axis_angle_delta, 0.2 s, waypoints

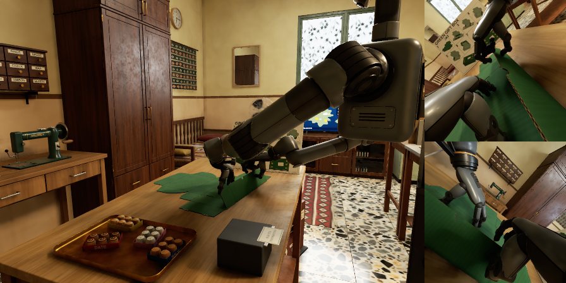R 553 -145 49, 31 3 -95, 94 10 31, 16, tips 19 25 107, 26 72 109, 6 44 75, -13 40 66. L 607 -12 17, 7 -1 -100, -21 98 -2, 96, tips 17 10 121, 29 -107 123, 6 -106 124, -18 -107 121. Camera -71 909 400, 62 -77 -15, -78 -63 -1

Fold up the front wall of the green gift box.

right position: -2.8 0.1 1.0; rotation: -0.03 0.78 0.62 4.0; gripper: 1.9; thumb: -0.1 -0.4 0.1; index: 0.0 0.0 0.0; middle: 0.0 0.0 0.0; ring: 0.0 0.1 0.0
left position: -0.4 0.2 -1.4; rotation: 0.77 0.63 -0.01 1.7; gripper: 8.5; thumb: 0.4 -0.3 0.1; index: 0.0 0.0 0.0; middle: 0.0 0.5 0.2
